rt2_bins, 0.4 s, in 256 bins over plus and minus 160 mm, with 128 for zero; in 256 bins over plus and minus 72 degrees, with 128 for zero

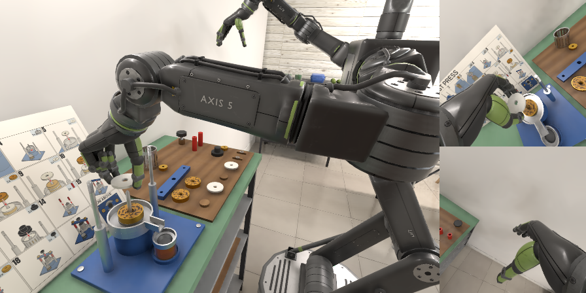R 548 -220 415, 0 0 -100, 100 0 0, 96, tips 15 -12 123, 21 106 124, 4 106 125, -13 107 122, -28 104 102. L 496 528 173, -2 -1 -100, -100 8 1, 43, tips 17 -15 124, 23 -74 126, 6 -72 125, -10 -43 56, -22 -41 51. Base. Camera 193 816 416, 32 -85 -41, -93 -37 4

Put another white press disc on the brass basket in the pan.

0 128 128 128 128 128 128 0 128 128 128 128 128 128 128 128 128 128 128 128 128 128 128 128 128 125 128 128 128 180 128 128 128 128 128 128 128 128 128 128 128 128 128 128 128 128 128 128
